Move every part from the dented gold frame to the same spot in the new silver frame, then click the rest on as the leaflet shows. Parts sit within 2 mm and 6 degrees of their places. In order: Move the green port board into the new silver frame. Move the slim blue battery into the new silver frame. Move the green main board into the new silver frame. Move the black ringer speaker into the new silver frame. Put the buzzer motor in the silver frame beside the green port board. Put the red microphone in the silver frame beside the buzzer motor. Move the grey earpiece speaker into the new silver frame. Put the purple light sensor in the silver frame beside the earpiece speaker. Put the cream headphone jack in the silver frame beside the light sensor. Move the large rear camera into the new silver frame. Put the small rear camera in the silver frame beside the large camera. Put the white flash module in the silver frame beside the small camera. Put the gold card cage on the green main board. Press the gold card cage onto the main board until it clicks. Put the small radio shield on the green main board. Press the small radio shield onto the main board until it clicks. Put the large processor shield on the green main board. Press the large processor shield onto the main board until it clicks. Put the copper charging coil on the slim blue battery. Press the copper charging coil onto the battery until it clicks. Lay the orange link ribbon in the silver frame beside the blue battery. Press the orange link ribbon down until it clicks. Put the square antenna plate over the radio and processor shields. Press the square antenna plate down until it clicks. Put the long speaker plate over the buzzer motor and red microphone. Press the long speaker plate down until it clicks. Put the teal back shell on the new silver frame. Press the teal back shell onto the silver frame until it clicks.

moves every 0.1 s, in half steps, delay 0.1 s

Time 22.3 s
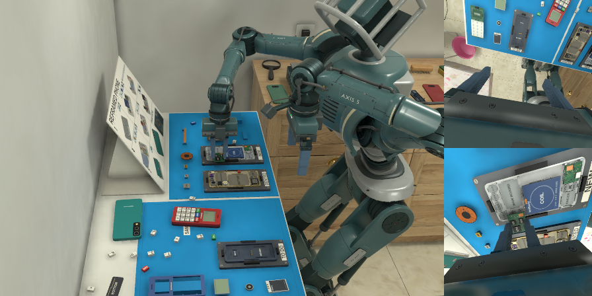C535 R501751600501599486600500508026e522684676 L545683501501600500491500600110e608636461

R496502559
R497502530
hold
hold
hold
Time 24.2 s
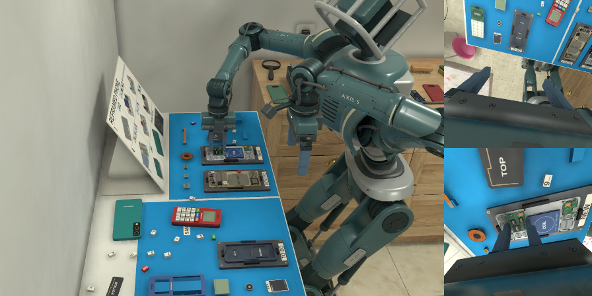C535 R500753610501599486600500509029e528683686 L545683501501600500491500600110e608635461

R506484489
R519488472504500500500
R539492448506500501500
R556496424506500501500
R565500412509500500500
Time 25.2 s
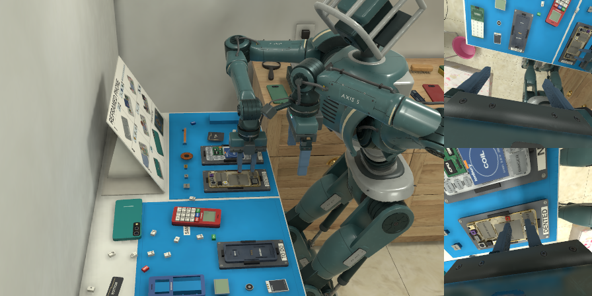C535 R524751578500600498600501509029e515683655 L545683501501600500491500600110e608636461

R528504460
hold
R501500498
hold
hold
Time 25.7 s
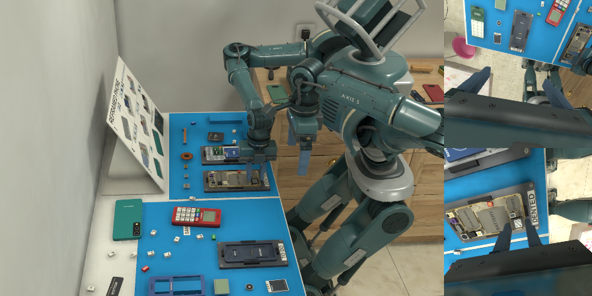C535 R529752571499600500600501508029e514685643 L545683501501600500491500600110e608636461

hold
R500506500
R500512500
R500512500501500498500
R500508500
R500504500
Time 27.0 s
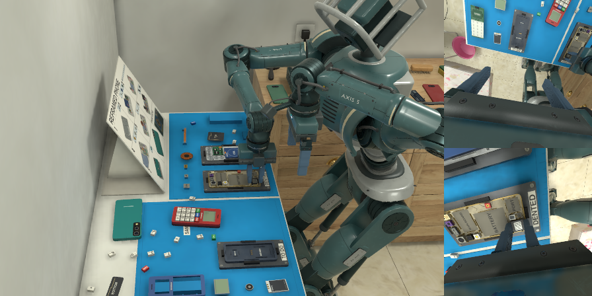C535 R529754571500600500600500508024e514686643 L545683501501600500491500600110e608636461

R500498500
R500496500
R500492500
R500488500
R500486504
R499490522
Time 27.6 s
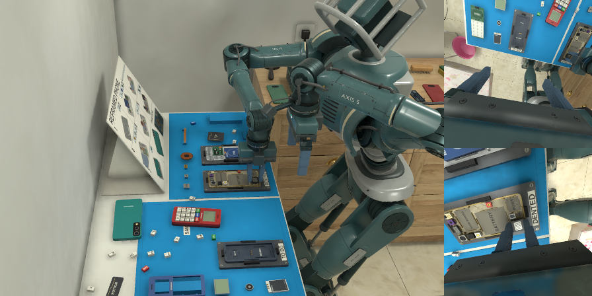C535 R529753571500600500600500508023e514685643 L545683501501600500491500600110e608636461

R496494546
R492498575
R491500597
R493500607
R493502603e535484605
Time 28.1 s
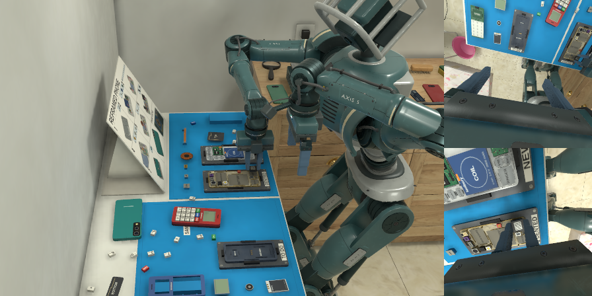C535 R528751586500600500600500508023e516683660 L545683501501600500491500600110e608636461

R493504582
R496502559
R499502531
hold
R500500500
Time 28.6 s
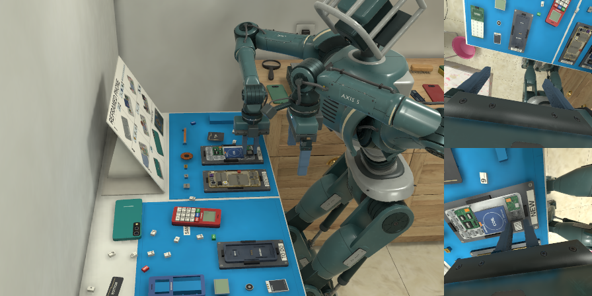C535 R527752606500600500600500508023e524681680 L545683501501600500491500600110e608636461

hold
hold
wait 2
R498506499
R498512499
R500512500
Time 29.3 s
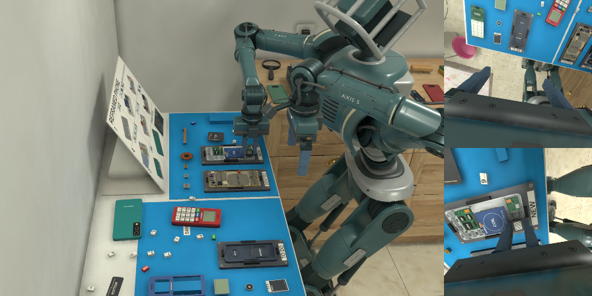C535 R526753606500600500600500508023e524681679 L545683501501600500491500600110e608636461

R500508500
hold
R500502500
hold
hold
R500502500500500500504
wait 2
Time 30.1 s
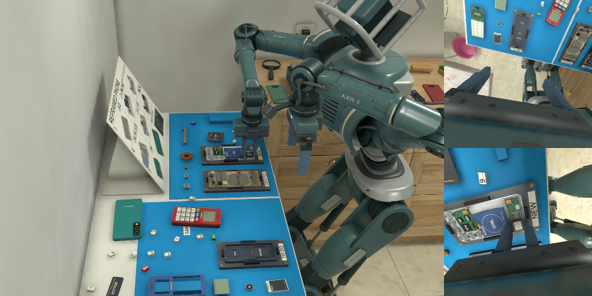C535 R526754606500600500600500509027e524682679 L545683501501600500491500600110e608636461

hold
R500496500
R500488500
R499482493500488500500
R500484479500468500500
R498490461500442500487
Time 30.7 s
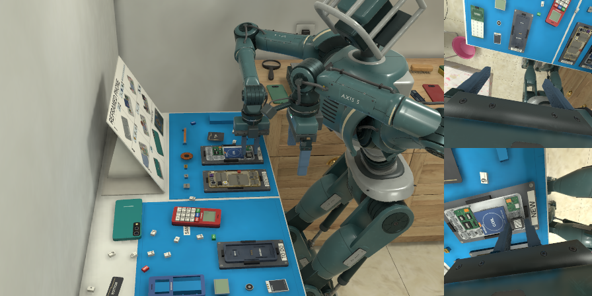C535 R526752605500600500599500512027e523681679 L545683501501600500491500600110e608636461

R500496444500416500500
R502500433500400500500
R501500430500396500500e473490427
R500502432500398500500e479492425
R500506432500398500500e483496425
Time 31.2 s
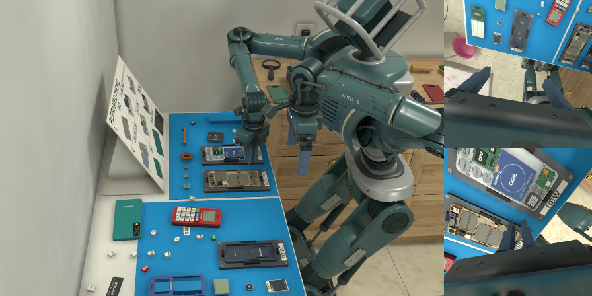C535 R527750590500600501562500578014e516679663 L545682501501600500491500600110e608636461

R501508439500408500500
R500506453498428499500
R502504471498454499500
R501502489
hold
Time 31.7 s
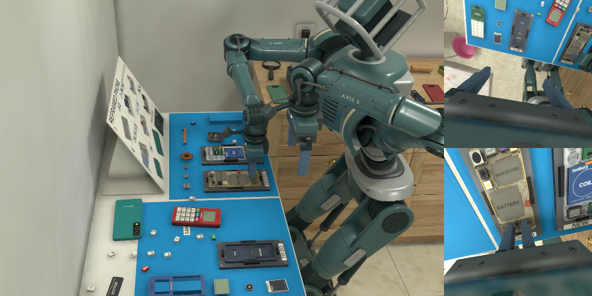C535 R527752576500600500493500600014e514679648 L545683501501600500491500600110e608635461

hold
hold
hold
R500508500
R500512500
R500512500
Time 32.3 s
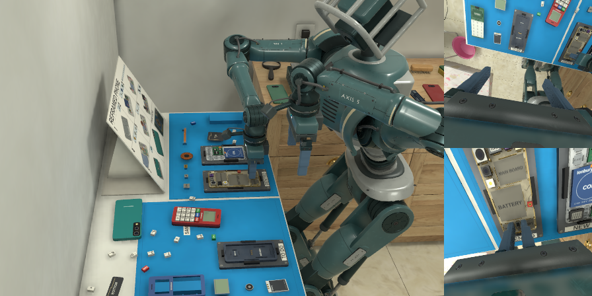C535 R527753576500600500492500600014e514680648 L545683501501600500491500600110e608635461

R500508500
R500504500
hold
hold
R500500500500498500497
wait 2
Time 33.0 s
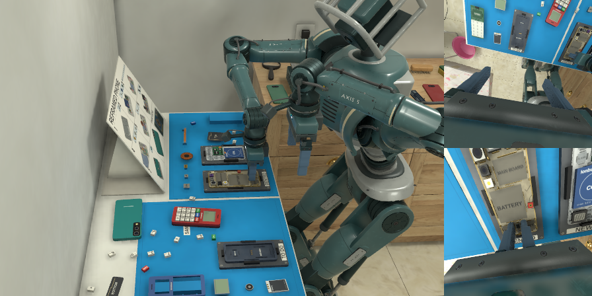C535 R527755576500600500492500600014e514681648 L545683501501600500491500600110e608636461

R500500500500500500497
hold
hold
R500498500
R500494500
R500490500
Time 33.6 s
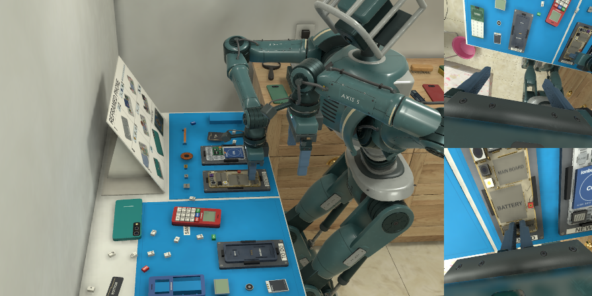C535 R527754576500600500491500600009e514681648 L545683501501600500491500600110e608636461

R500486500
R498488512
R497492535
R495496561
R493498587
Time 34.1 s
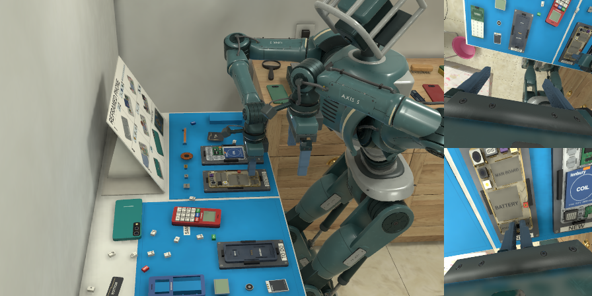C535 R527752579500600500491500600009e514679651 L545683501501600500491500600110e608636461

R491500602
R491502606
R493504594
R496502572
R496502546502500501500e524492540
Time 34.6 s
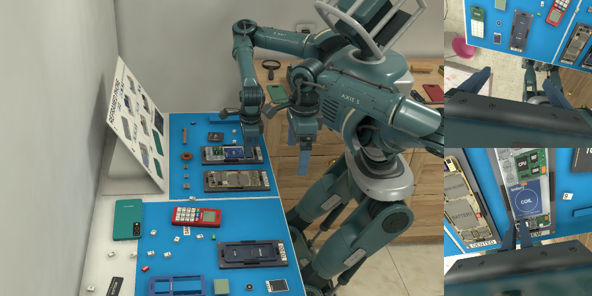C535 R524752605500600500492500600009e523677678 L545683501501600500491500600110e608636461

Re508492511
R499500502
hold
hold
hold
